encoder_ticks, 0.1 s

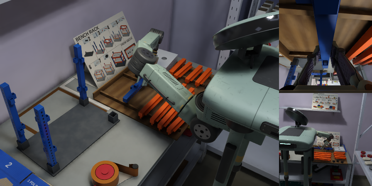R joints 3 111 110 77 72 109 13, 687 -250 78, -3 54 -84, -100 -6 0, 24. Torso joints 617. Base. Camera 2 837 1043, 42 -65 -63, -83 -55 2
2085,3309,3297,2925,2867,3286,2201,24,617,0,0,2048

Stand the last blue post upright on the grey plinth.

2086,3322,3289,2916,2860,3302,2209,14,617,0,0,2048
